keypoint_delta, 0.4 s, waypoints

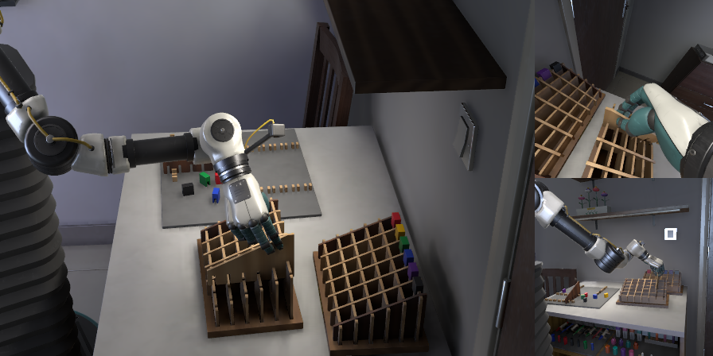R 3 907 1232, 39 92 -1, 6 -4 -100, 0, tips 15 38 124, 23 53 125, 6 54 125, -10 43 56, -22 42 51. Base. Camera 1067, -1 53 85, 100 1 0

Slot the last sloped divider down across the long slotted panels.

R499512499t502517494i498491496m500493496r500500500l500500500 B500500500
